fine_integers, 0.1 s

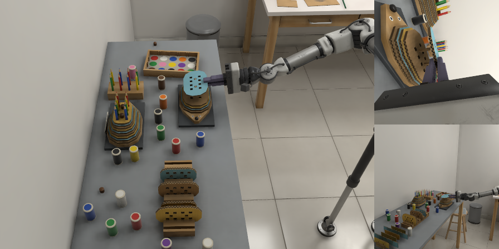R 771 -299 105, 99 -2 -15, 15 0 99, 6. Base. Camera 889 808 1032, -3 -69 -72, -100 4 0
77142,-29854,10461,13267,13075,11203,618,0,0,0

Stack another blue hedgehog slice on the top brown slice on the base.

77143,-29852,10482,13265,13087,11205,4618,-8,0,-2
